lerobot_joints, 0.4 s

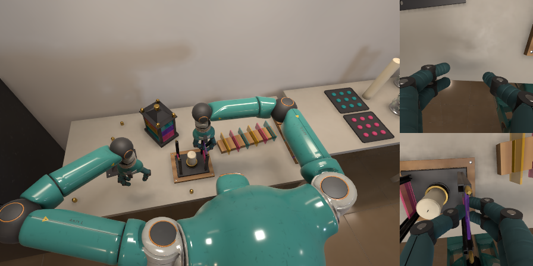R joints 93 30 -73 95 -91 95 -2, 411 0 135, -1 -10 -100, -8 -99 10, 0, tips 0 -7 144, 12 8 146, -12 9 146. L joints 80 91 -77 129 -87 76 -39, 340 312 123, 0 1 -100, -9 -100 -1, 46, tips 0 32 145, 12 -31 147, -12 -31 147. Torso joints 483. Base. Camera -83 189 953, 57 -19 -80, -27 -96 3
{"right_j1.pos": 93.4, "right_j2.pos": 29.9, "right_j3.pos": -72.7, "right_j4.pos": 94.5, "right_j5.pos": -91.0, "right_j6.pos": 95.2, "right_j7.pos": -2.0, "right_grip.pos": 0, "right_thumb_x.pos": 0.0, "right_thumb_y.pos": -7.1, "right_thumb_z.pos": 144.5, "right_index_x.pos": 11.5, "right_index_y.pos": 8.4, "right_index_z.pos": 146.0, "right_middle_x.pos": -11.5, "right_middle_y.pos": 8.5, "right_middle_z.pos": 145.8, "left_j1.pos": 79.8, "left_j2.pos": 91.2, "left_j3.pos": -77.1, "left_j4.pos": 128.9, "left_j5.pos": -87.1, "left_j6.pos": 76.1, "left_j7.pos": -39.4, "left_grip.pos": 36, "left_thumb_x.pos": 0.0, "left_thumb_y.pos": 32.1, "left_thumb_z.pos": 145.3, "left_index_x.pos": 11.5, "left_index_y.pos": -31.0, "left_index_z.pos": 146.9, "left_middle_x.pos": -11.5, "left_middle_y.pos": -30.7, "left_middle_z.pos": 146.6, "t1.pos": 483.1, "forward.pos": 0.0, "left.pos": 0.0, "turn_left.pos": 0.0}

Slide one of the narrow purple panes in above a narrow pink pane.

{"right_j1.pos": 90.8, "right_j2.pos": 29.1, "right_j3.pos": -74.9, "right_j4.pos": 94.4, "right_j5.pos": -93.9, "right_j6.pos": 92.7, "right_j7.pos": -2.0, "right_grip.pos": 0, "right_thumb_x.pos": 0.0, "right_thumb_y.pos": 18.0, "right_thumb_z.pos": 129.4, "right_index_x.pos": 11.5, "right_index_y.pos": -14.4, "right_index_z.pos": 133.1, "right_middle_x.pos": -11.5, "right_middle_y.pos": -13.2, "right_middle_z.pos": 134.0, "left_j1.pos": 79.8, "left_j2.pos": 91.2, "left_j3.pos": -77.1, "left_j4.pos": 128.9, "left_j5.pos": -87.1, "left_j6.pos": 76.1, "left_j7.pos": -39.4, "left_grip.pos": 36, "left_thumb_x.pos": 0.0, "left_thumb_y.pos": 32.6, "left_thumb_z.pos": 145.3, "left_index_x.pos": 11.5, "left_index_y.pos": -31.2, "left_index_z.pos": 146.9, "left_middle_x.pos": -11.5, "left_middle_y.pos": -30.8, "left_middle_z.pos": 146.5, "t1.pos": 483.2, "forward.pos": 0.0, "left.pos": -0.1, "turn_left.pos": 0.0}
